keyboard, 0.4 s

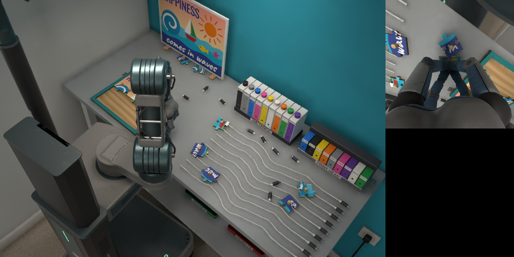R -102 1201 997, 0 100 -1, -53 1 85, 7, tips 0 -13 157, 12 0 157, 0 13 157, -13 0 157. Base. Camera 1270, 0 77 63, 100 -1 0

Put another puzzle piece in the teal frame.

> a72 w74 q34 x7
